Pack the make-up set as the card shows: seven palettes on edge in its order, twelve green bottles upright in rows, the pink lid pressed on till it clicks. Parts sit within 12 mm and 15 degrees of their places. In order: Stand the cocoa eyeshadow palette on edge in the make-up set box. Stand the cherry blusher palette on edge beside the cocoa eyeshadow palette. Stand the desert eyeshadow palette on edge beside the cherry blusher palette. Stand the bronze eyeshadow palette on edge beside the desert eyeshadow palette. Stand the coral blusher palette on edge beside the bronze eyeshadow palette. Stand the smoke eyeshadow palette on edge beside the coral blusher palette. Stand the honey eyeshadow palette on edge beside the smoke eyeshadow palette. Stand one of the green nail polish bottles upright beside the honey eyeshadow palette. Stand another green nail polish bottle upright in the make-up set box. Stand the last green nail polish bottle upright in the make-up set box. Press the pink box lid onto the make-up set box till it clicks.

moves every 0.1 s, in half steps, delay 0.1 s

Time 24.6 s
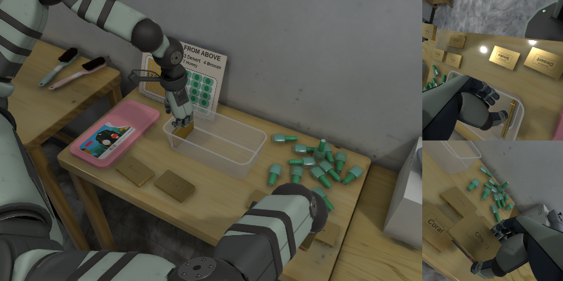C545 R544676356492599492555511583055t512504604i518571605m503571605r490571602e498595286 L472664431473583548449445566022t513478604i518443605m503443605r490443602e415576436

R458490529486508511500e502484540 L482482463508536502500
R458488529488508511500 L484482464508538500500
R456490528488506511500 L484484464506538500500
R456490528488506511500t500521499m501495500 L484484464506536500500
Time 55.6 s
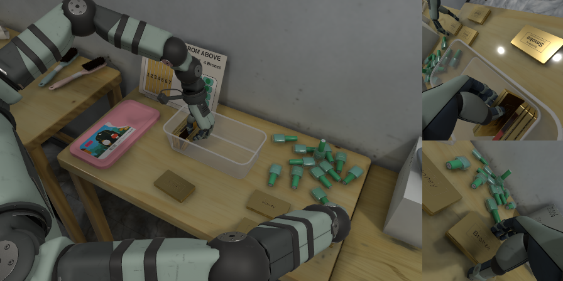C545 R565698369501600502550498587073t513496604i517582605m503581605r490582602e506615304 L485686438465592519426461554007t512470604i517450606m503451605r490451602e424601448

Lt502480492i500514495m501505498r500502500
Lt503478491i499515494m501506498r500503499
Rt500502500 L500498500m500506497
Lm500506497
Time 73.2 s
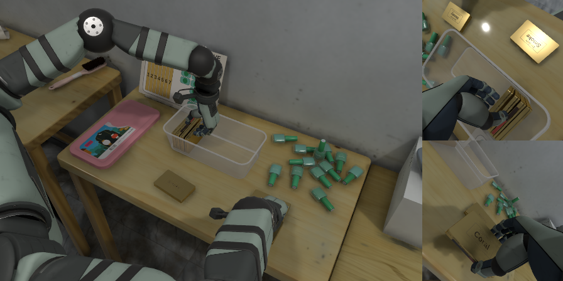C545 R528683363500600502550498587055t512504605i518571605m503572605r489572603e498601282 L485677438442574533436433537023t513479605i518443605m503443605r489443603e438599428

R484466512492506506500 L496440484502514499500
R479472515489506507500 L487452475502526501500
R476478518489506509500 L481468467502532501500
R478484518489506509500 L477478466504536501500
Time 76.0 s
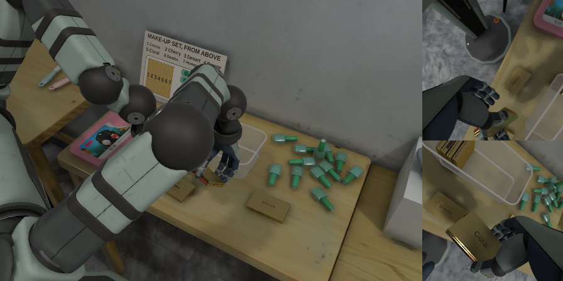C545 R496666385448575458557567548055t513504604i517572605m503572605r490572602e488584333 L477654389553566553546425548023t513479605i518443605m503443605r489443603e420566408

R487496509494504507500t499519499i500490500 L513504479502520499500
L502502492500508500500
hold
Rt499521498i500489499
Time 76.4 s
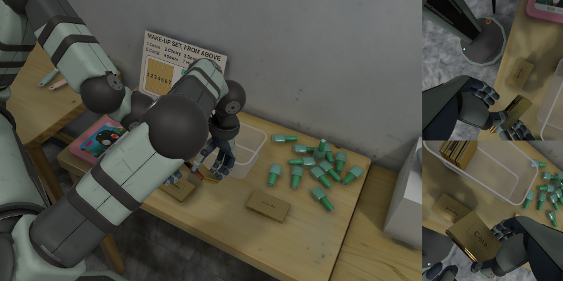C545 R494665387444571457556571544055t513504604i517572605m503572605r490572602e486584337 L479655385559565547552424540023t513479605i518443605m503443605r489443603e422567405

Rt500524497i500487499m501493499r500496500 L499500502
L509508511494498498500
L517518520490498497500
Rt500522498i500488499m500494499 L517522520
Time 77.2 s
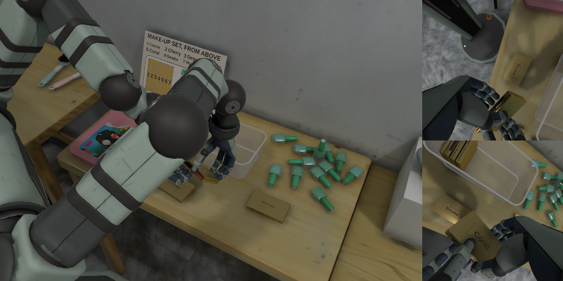C545 R494665387444571457556571544055t512504604i518571605m503572605r490572602e486584337 L485661389560567544550426544023t513479605i518443605m503443605r489443603e425571409

L499502502
Rt500518499i500491500
hold
Rt500520498i500490499m500494499 Lt499498500i500502500m500501500r500503500
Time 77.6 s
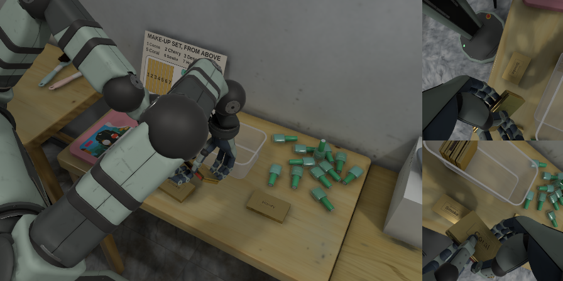C545 R494665387444571457556571544055t512504604i518572605m503572605r489572602e486584337 L485661390560567544550426544023t513479605i518443605m503443605r489443603e426572409

Rt500521498i500488499 Lt499494500i500505500m500504500r500506500
Rt500522498m500493499 Lr500506500
Rm500494499 Lt500495500i500505500m500504500r500506500
Rt500521498i500489499 Lt500495500i500505500m500504500r500505499
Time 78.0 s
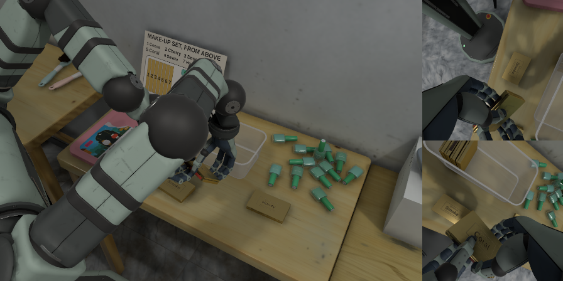C545 R494665387444571457556571544055t512504604i518571605m503572605r489572602e486584337 L485661390560567544550426544014t512474605i518447605m503446605r489448603e426572409

Lt500495500i500505500m500504500
Lt500501500i500504500m500504500r501501499
Rt500520498i500490499 Lt501492498i499504499m501501500r501502499
Lt503478491i499511495m501504498r501503499
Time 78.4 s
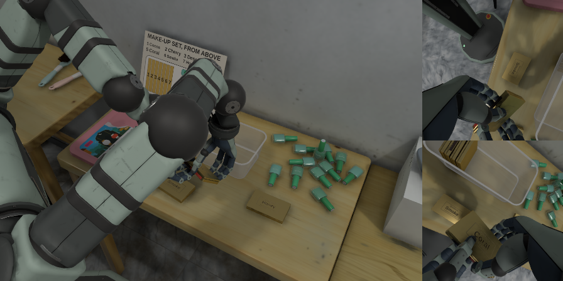C545 R494665387444571456556571544055t512504604i518571605m503572605r489572602e486584337 L485661390560567544550426544010t512473605i518451606m503450605r489450602e426572409

Rt501519499 Lt504467483i499516492m501507496r500504499
Lt504470485
Rt500518499i499491500m500495500 Li497517492m500508496r500505498
hold
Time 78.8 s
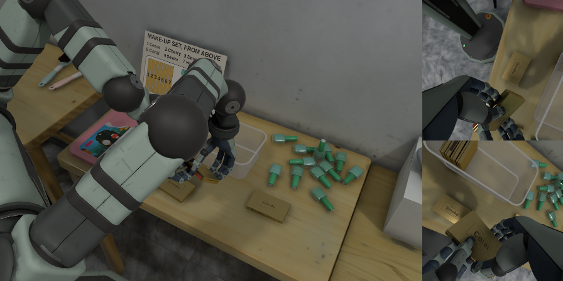C545 R494665387445571456555571544055t513504604i518571605m503572605r489572602e486584337 L485661390560567544550426544006t513470604i522452605m504451605r489450602e426572409

Lm500507497
Rt501520498i500490499m500494499 Lt504473487
Rt501516499i500492499m500496499r500498500 Li503517493
Rt500505500i500497500m500499500r500499500
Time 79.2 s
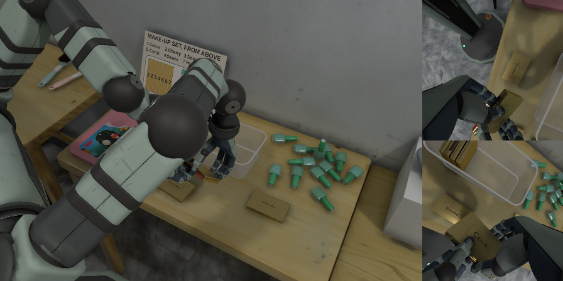C545 R494665387445571456556571544055t512504604i517571605m503572605r489572602e486584337 L485661390560567544551426544006t512470604i514451605m503451604r489451602e426572409

Rt500499500i500501500m500501500r500501500 Lt503474487
hold
Ri500501500m500501500r500501500
R498498499t500499500i500501500m500501500r500502500 Lt503475488i502517493r501503499
Rt500497500i500503500m500503500r500504500
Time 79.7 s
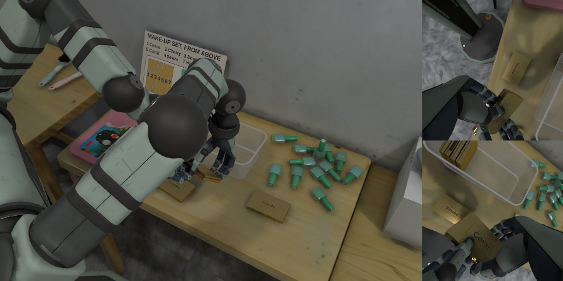C545 R494665387444571456556571544059t512502604i517573605m503573605r489573602e486584337 L485661390560567544551426544006t513469604i515451605m503451605r489452602e426572409

Rt500494500i500507500m500507500r500508500
Ri500508500m500508500r500508500 Lt501476489i500516493m500506497
Rt500498500
Ri500502500
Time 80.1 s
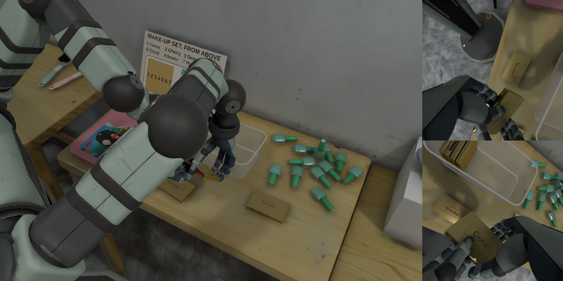C545 R495665387444571456555571544070t512497604i517579605m503579605r489580602e486584337 L485661390560567544550426544006t514469604i518451605m503451605r490451602e426572409

Li498515494
hold
R499496502
R506492500 Lt500477490i500516493m501506498
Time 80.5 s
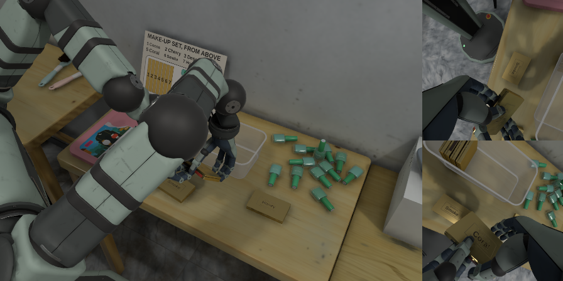C545 R495665387444571457556571544072t512497604i517581605m503582605r489582602e486584337 L485661390560567544550426544006t513469604i516450605m503451604r490452602e426572409

R529482486
R551474469 L499498502498498499500i501518493
R561474456506498495500 L504496516496484501500
R557482448509496490500 L507494533493470502500
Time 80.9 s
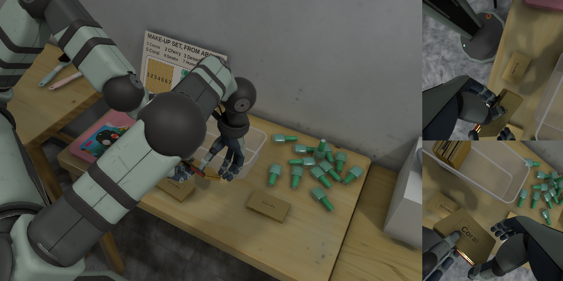C545 R501661384444571457556570544072t512497604i517581605m503582605r489582602e486583337 L485661390559567544550426545006t513470604i514451605m504451605r490452602e426572410

R542490452515494486500 L509492540491464502500
R524494463519492479500 L509492540489464501500t501478491i503517493r500501500
R512496472522490475500e517494417 L509492540489462501500t501479491i503516493m500505498
R509498478524490476500e515502421 L507494540491462502500t500479491i502515493
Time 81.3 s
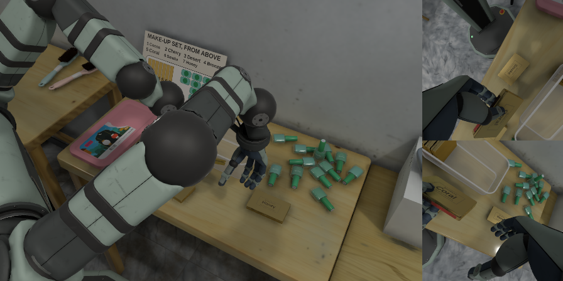C545 R511659374454581463560559554072t512497604i517581605m503582605r489582602e489579322 L487660398546571553538430560006t512470604i514451606m504451605r490452602e426573414

R508498481521490479500 L507496538492464500500t500480492i501513495m500504498
R505498485518492482500 L508496536492464500500
R502498486515494486500 L506498535491462502500t501479491m500505497
R504498487515494486500 L507498533491462502500i499512495r500503499
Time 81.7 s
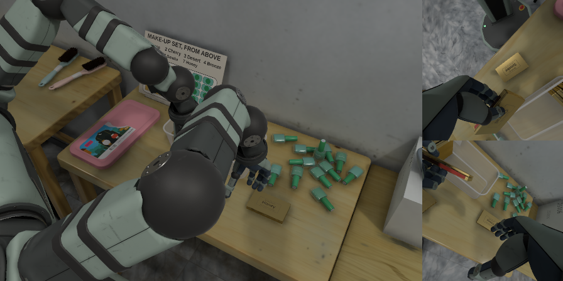C545 R514660371470592474564539566072t512497604i517581605m503582605r489582602e491579306 L489660406530575559520435573007t512470604i518451605m503450605r489451603e427576419

R504500487515492484500 L505498531491464502500
R502500486515492484500 L506500529491464502500e508522521
R503500484515494484500 L506500527489462501500t501477490i499513495r500504499
R505500485515494484500 L506500529490462499500
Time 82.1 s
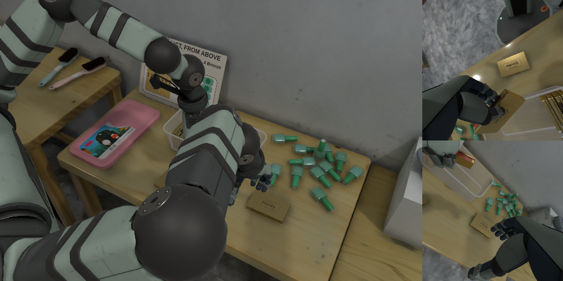C545 R516660368482597484564524573072t512497604i517581605m503582605r489582602e491581296 L490660413511579560499440580007t512470604i518451605m503451605r489451603e428579423

R504500487515494486500 L506500529492464500500t502476489i499514494
R504500487515492486500 L505502526491464502500
R503500484515492484500 L505502526491464502500
R502500486515494486500 L504502528491464502500i498513495r501505498
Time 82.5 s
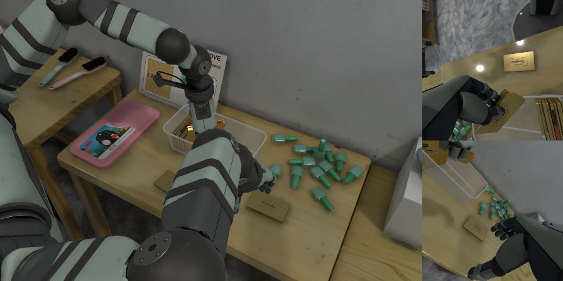C545 R517660365494600495562508578072t512497604i517581605m503582605r489582602e491584285 L491661419494584555476446581006t512470604i519451605m503451605r489451603e429583427

R500500494509496490500 L504502528491464502500
L504502528491462502500
L503502530490462499500
L503502530490464499500
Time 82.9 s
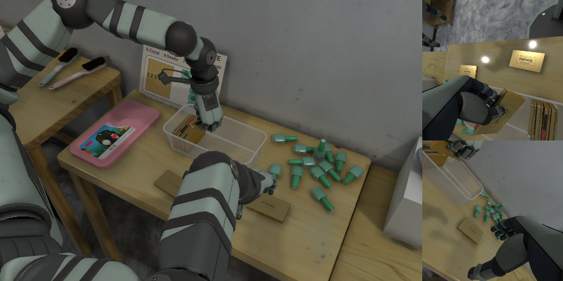C545 R518660363502600502560497580072t512497604i517581605m503582605r489582602e491588279 L492661425479587545455450574006t513470604i519451606m503450605r489451603e430586430

L504502528491464502500
L505502526491464502500
L504502528491464502500
L502502528491466502500
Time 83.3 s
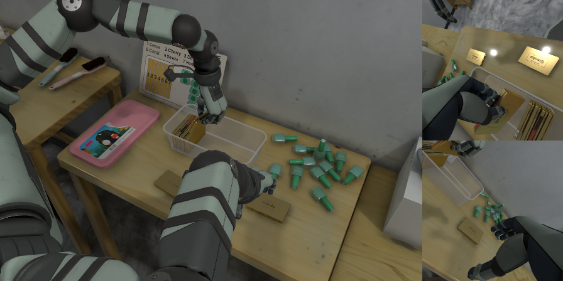C545 R518660364502600502560497580072t512497604i517581605m503582605r489582602e491588279 L493662430467589532436455562006t513470604i519451606m503450605r489451603e430590433

L501500517496478501500
L498498506t501477490i498514494
hold
hold
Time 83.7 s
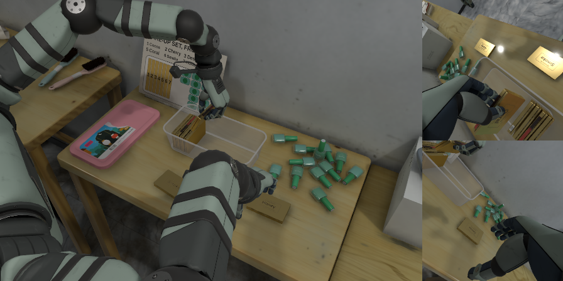C545 R518660364502600502560497580072t512497604i517581605m503582605r489582602e491588279 L494663434462590522427456552006t513470604i518451606m503450605r489451603e430592435

L494528498500500492500i500516494e494522527
L492558500502498488500
L491570503501498490500r500503499
L493566502i497513495
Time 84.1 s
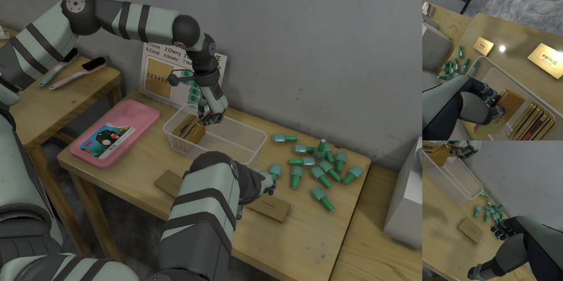C545 R518660363502600502560497580072t512497604i517581605m503582605r489582602e491588279 L494669434466591523425459552006t513470604i520451606m503451604r489451602e428596440

L491562502t501477490i497511495
L491554502t501478490i497511495
L491538503t501479491i498512495m500504498
L490524505r501504498
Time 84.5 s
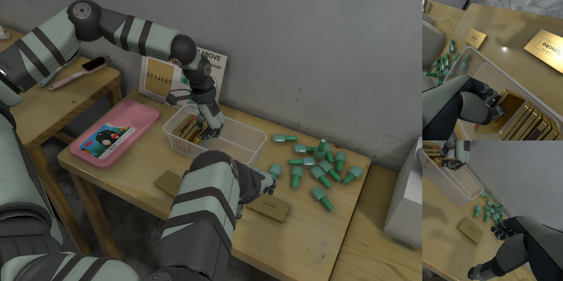C545 R518660364502600502560497580072t512497604i517581605m503582605r489582602e491588279 L492683434468592523424460552007t513470604i519451606m503451604r489451603e428602444

Lt501477490i498514494m501505498r501505498
L496502501i498515494
Lr500504499
Lm500506498
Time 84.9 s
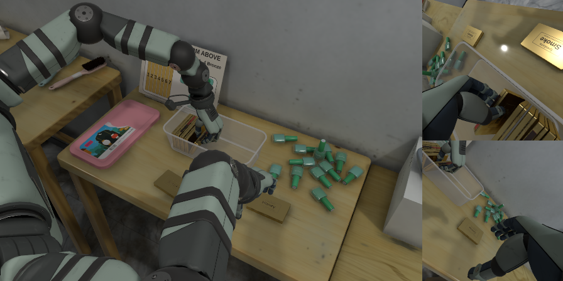C545 R518660364502600502560497580072t512497604i517581605m503582605r489582602e491588279 L491686435468592523424461552006t513470604i518451606m503451604r489452602e428604445

Lt500482493i499512495m500504498r500503499
Lt500494498i500504498m500501499r501501499
Lt500501500i501500500m500499500r501500500
Li500499500r500499500
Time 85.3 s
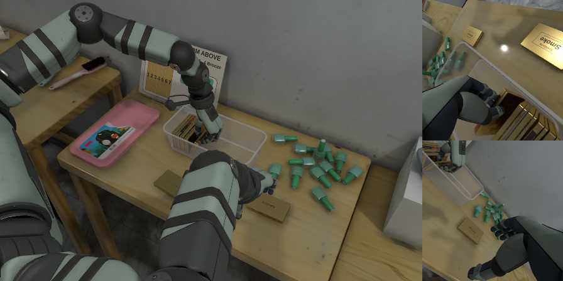C545 R518660364502600502560497580072t512497604i517581605m503582605r489582602e491588279 L491686435468592523424461552007t513470604i518450605m503451604r489452603e428604445

Li500499500m500499500r500499500
Lt500500499i500499500m500499500r500498500
Lt500502500i500497500m500497500r500497500
Lt500507500i500493500m500494500r500493500
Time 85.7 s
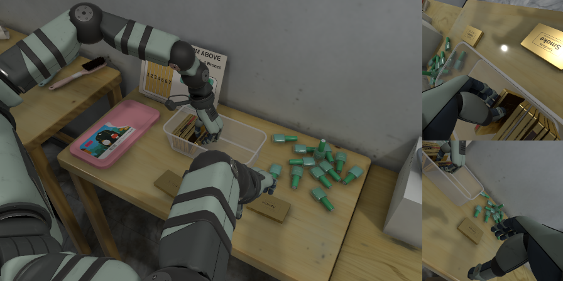C545 R518660364502600502560497580072t512497604i517581605m503582605r489582602e491588279 L491686435468592523424461552011t513472604i518448606m503449605r489450603e428604445

Li499495499m500494500
Lt500504500i499497500
L498498499501498502500m500499501
L499490498505492510500
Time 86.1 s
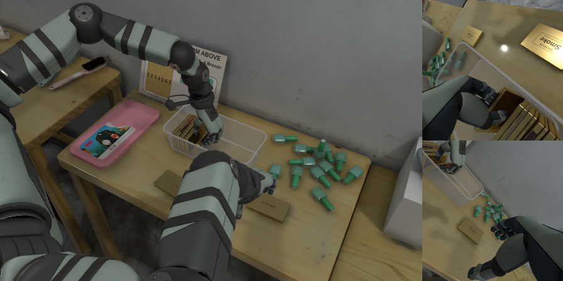C545 R518660364502600502560497580072t512497604i517581605m503582605r489582602e491588279 L491686435468592523424461552023t513478604i518443605m503443605r489443603e428604445

L499484496511486520500i500501500
L500486494515490527500
L502490494518496530500
L499492498515500525500
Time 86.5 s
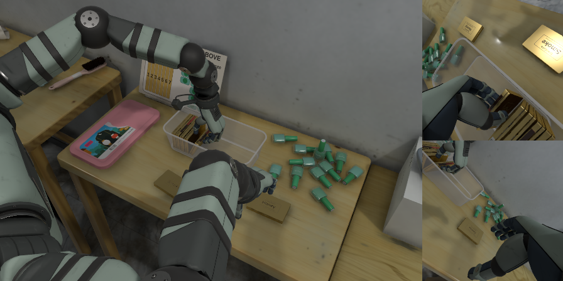C545 R518660364502600502560497580072t512497604i517581605m503582605r489582602e491588279 L491684435454585526427447543022t513478604i517443606m503443606r489443603e435603436

R493500504 L494492500511500518500
R467510528 L483496507507500511500
R440522553 L478494512
R425528567e516484584 L483480509
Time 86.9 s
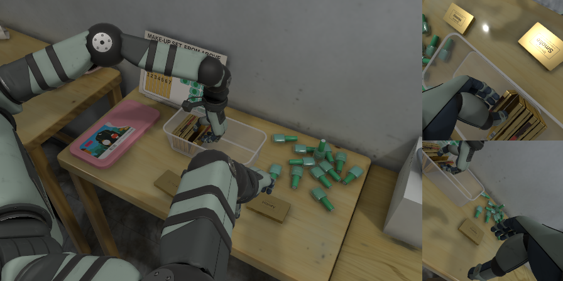C545 R516662366501600502560497580072t512497604i517581605m503582605r489582602e491587281 L490682435442574533436433537022t513478604i517443606m503443606r489443603e442604423

R423532569 L491460503
R424532565 L499442498499500498500
R425530563 L500434494497500495500
R424530565 L489440501492500485500
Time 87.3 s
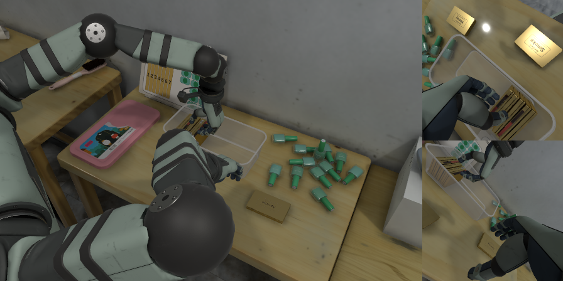C545 R500669380501600502560498580072t512497604i517581605m503582605r489582602e493582302 L489674436443575533435434538022t513478604i517443606m503443606r489443603e440599424

R423532567 L477454508485500475500
R423532567e478510615 L471466512481500467500
R429536562 L472474510479500466500
R452546542 L473476506481500467500
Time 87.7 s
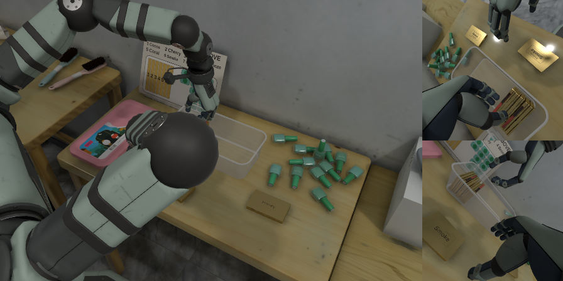C545 R484676394501600501560498580072t512497604i517581605m503582605r489582602e489581327 L486664437456586526426449543022t513478604i517443606m503443606r489443603e426590439

R475550522 L473478506481500467500
R489532507 L473478506481500467500
L473478506481500467500
L471478506481500467500
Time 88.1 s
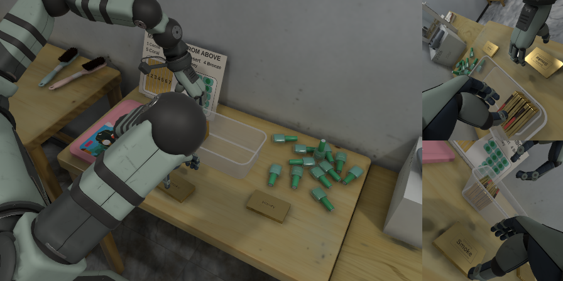C545 R477685401501600501560498580072t512497604i517581605m503582605r489582602e486587341 L481660438480597512416476549022t513478604i517443606m503443606r489443603e406592456

R499498496 L473480506482500470500
L484488506489500482500
hold
L501500496
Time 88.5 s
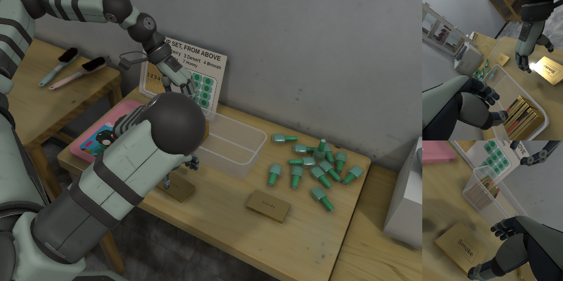C545 R476685401501600501560498580072t512497604i517581605m503582605r489582602e486587341 L477656440500600500413500550022t513478604i517443606m503443606r489443603e389598464

L501500496500500500500
hold
R496502499
R497520497
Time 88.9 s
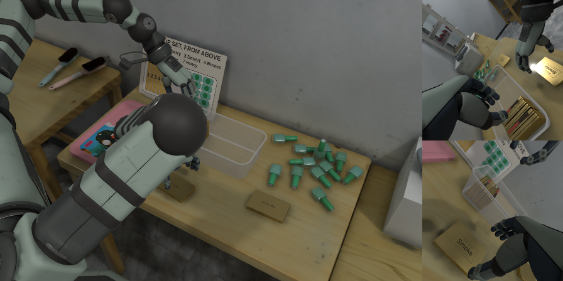C545 R477685400501600501560498580072t512497604i517581605m503582605r489582602e486587341 L477657440500600500413500550022t513478604i517443606m503443606r489443603e389599465

R497538495
R497542495501502498500
R497538495
R497534497
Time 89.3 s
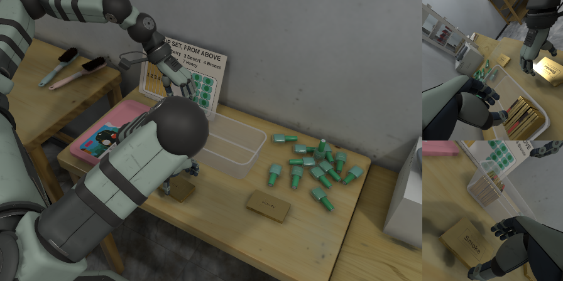C545 R476692400502600501561498579072t512497604i517581605m503582605r489582602e487591345 L477657440500600500413500550022t513478604i517443606m503443606r489443603e389599465

R499528498
R501516496 L499498496
hold
R499502496
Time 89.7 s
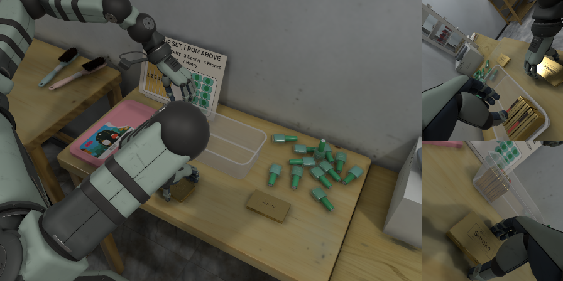C545 R476697400502600502561498579073t512496604i517581605m503582605r489582602e487596347 L477657440500600500413500550022t513478604i517443606m503443606r489443603e389599465

R499502498
Rt500504501i500498500m501498500r500498500
Rt500507500i500495500m501495500r500495500
Ri500492500m500492500r500491500
Ri500495500m500495500r500495500
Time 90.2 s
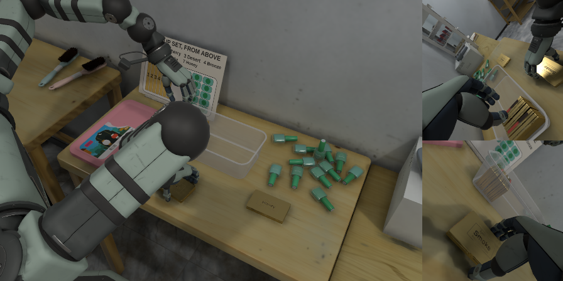C545 R476698400502600501561498579069t512497604i517578605m504579605r489579602e487596347 L477657440500600500413500550022t513478604i517443606m503443606r489443603e389599465

Rt500508501i500495500m500495500r500495500
Rt500507501i500496500m500496500r500496500
hold
Rm500498500
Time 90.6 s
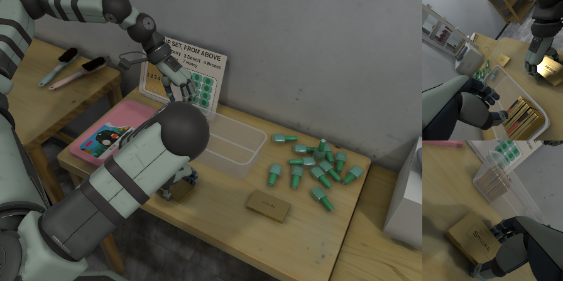C545 R476697400501600501561498579060t512499604i517572605m503572605r489572602e487596347 L477657440500600500413500550022t513478604i517443606m503443606r489443603e389599465

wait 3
Rt501502500
Rt501511501i500495500m500497500
Rt501520500i500490499m500495499
Rt502528499i500487499m500493499r500494500
hold
Rt502527498i500488499m500493499r500494500
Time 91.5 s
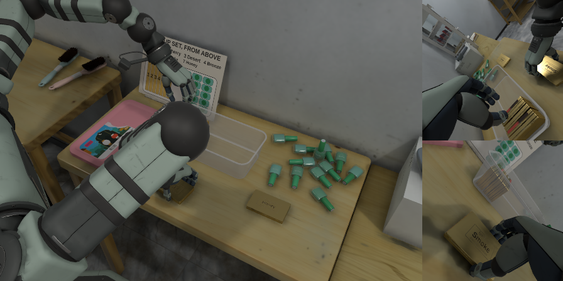C545 R476697400501600501561499579056t512500604i518568605m503569605r489570602e487596347 L477657440500600500414500550022t513478604i517443606m503443606r489443603e389599465

Rr500497500
hold
R501500498 L499498496502502501500
R501486498502500499500 L494496484508514500500
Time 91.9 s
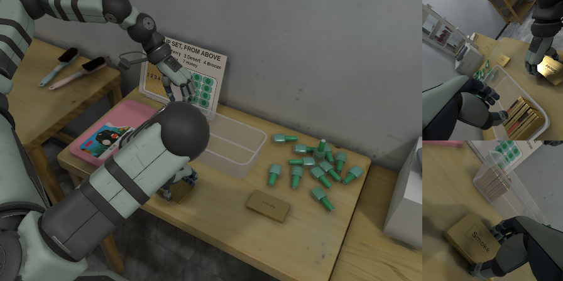C545 R476697400501600501561499579055t512501604i518568605m503568605r489568602e487596347 L477657440500600500414500550022t513478604i517443606m503443606r489443603e389599465

R501468498t501525498m500494499e503482484 L490494472515526500500
R499446498 L488490465516532501500
R500430494t500523498m500494499 L486490462518532501500
R510424486496502505500t500523499i499489499 L486492464518532501500
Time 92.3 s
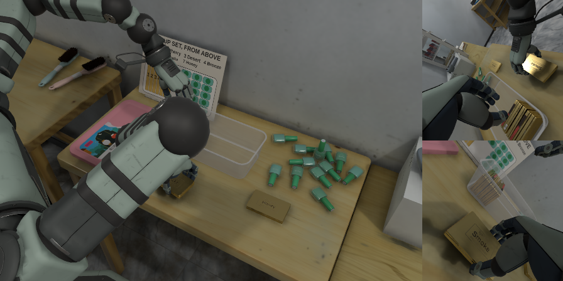C545 R476689400502600502561498579054t513501604i518568606m503569605r489569602e487591344 L475655435501600510425494566022t513478604i517443606m503443606r489443603e391595463

R525426474488506511500t499522499m500495499 L488494465518532501500
R539444462482508520500t499521499i500490498 L490492466518530501500e522484484
R549464454478510525500t499520499r501498500 L488492465518530501500
R553476449475510526500i500490499 L488492465518532503500
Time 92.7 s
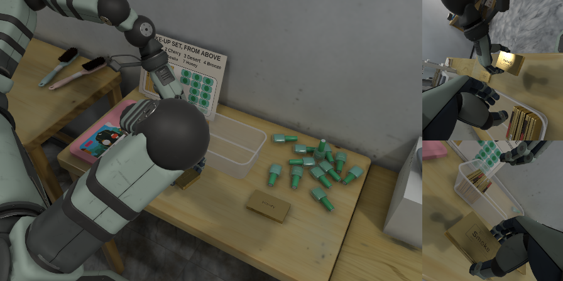C545 R482676393491599492564512576055t513501604i517569605m503569605r489569602e487581331 L472654428504597523442483580022t513478604i517443606m503443606r489443603e395591460

R553478449476510524500 L488492465518532501500
R553480449476510524500t499519499 L486492464516532501500
R551480449476510524500 L485492466516532501500
R553482449474512524500e510508488 L487494467518532501500
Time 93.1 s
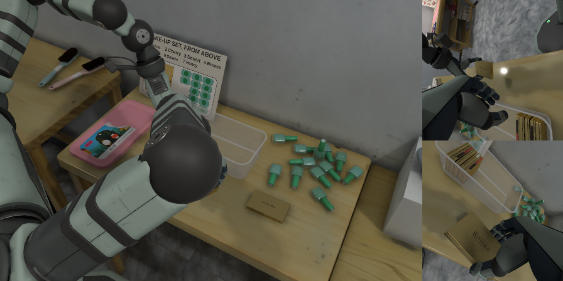C545 R494671382472593476564537567055t512502604i517569605m503569605r490569603e491581319 L470652421510594534463472589022t513478604i517443606m503443606r489443603e398585455

R552482451474512524500 L487494467518530501500
R549484454475510526500 L487492467518530501500
R541484462476510524500 L485494466516532501500
R514484494480508519500 L487494467516532501500
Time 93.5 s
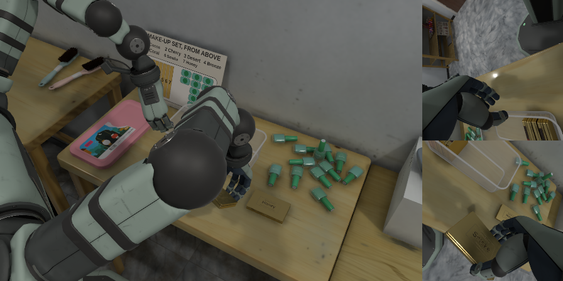C545 R505667372453580462560560553055t512501604i517569605m503569605r490569603e492582318 L468651414518588543485459590022t513478604i517443606m503443606r489443603e401579449

R486488527485506514500 L489496467518532501500e524482470
R465494548491504508500 L491496468518532501500
R454498555 L496498465516532501500
R452498556 L500500465516530501500
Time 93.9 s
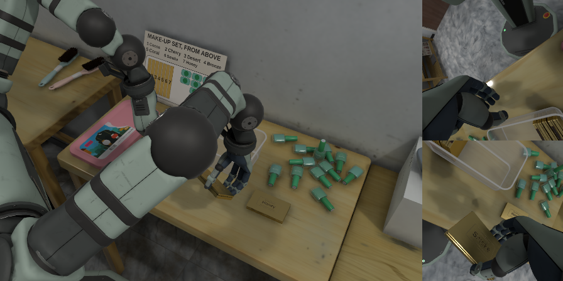C545 R501665378445571457556570544055t512501604i517569605m503569605r490569603e489583329 L466650408529582548507448585022t513478604i517443606m503443606r489443603e405575443

R455498553 L503502463518530501500
R471500533 L507502462518532501500
R489500509 L513504462518532501500
R498498499 L519508458518532501500
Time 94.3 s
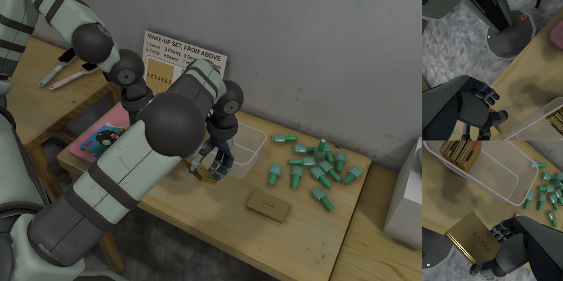C545 R494665387445571457556570544055t512501604i517569605m503569605r490569603e486584337 L468650400540576551527437573022t513478604i517443606m503443606r489443603e411570433

L523512457516532501500
L525512459516530501500
L526512462516530501500e536504442
L527512460519532499500e534506441
